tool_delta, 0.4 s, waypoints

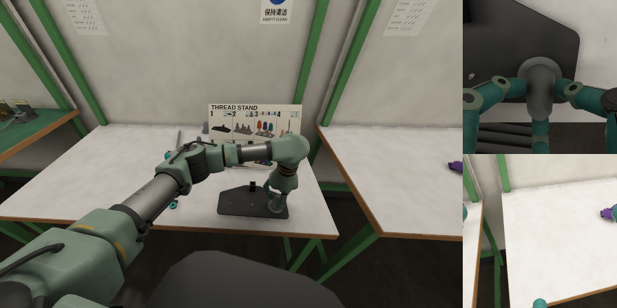R 565 235 216, 27 34 90, 78 47 -42, 142, tips 0 -82 147, 71 41 147, -71 41 147. L 168 528 366, 0 100 0, 89 0 45, 32, tips 0 24 146, 21 -12 146, -21 -12 147. Base. Head 15 40. Camera 591, 0 65 76, 100 0 0

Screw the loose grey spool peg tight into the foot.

R500500500t500500500 L500500500500501379503t500502500i501499500m499500500
